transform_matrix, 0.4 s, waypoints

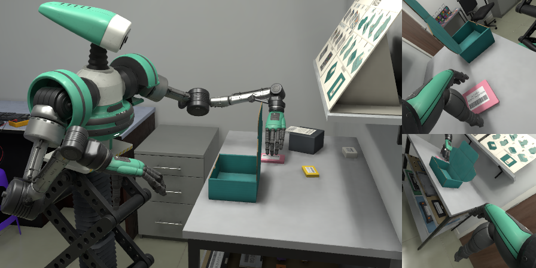R 402 -351 140, 15 15 -98, 65 73 21, 96, tips 15 -12 123, 21 101 126, 4 106 125, -12 107 122, -28 104 103. L 534 393 53, 1 1 -100, -20 98 1, 96, tips 16 12 123, 21 -106 124, 4 -106 125, -12 -107 122, -28 -104 102. Base. Camera 977 -1225 636, -40 87 -30, 91 41 -1
right matrix: -0.742 0.653 0.150 0.402 0.670 0.727 0.151 -0.351 -0.010 0.212 -0.977 0.140; gripper: 0.096; thumb: 0.015 -0.012 0.123; index: 0.021 0.101 0.126; middle: 0.004 0.106 0.125; ring: -0.012 0.107 0.122; little: -0.028 0.104 0.103
left matrix: -0.980 -0.200 0.006 0.534 -0.200 0.980 0.007 0.393 -0.007 0.006 -1.000 0.053; gripper: 0.096; thumb: 0.016 0.012 0.123; index: 0.021 -0.106 0.124; middle: 0.004 -0.106 0.125; ring: -0.012 -0.107 0.122; little: -0.028 -0.104 0.102
base: 0.000 0.000 0.000

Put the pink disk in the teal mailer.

right matrix: -0.743 0.652 0.148 0.402 0.669 0.727 0.152 -0.351 -0.009 0.212 -0.977 0.140; index: 0.021 0.106 0.124; middle: 0.004 0.106 0.126; ring: -0.012 0.107 0.121; little: -0.028 0.104 0.102
left matrix: -0.980 -0.200 0.006 0.537 -0.200 0.980 0.007 0.391 -0.007 0.006 -1.000 0.016; thumb: 0.015 0.011 0.123; little: -0.028 -0.105 0.102
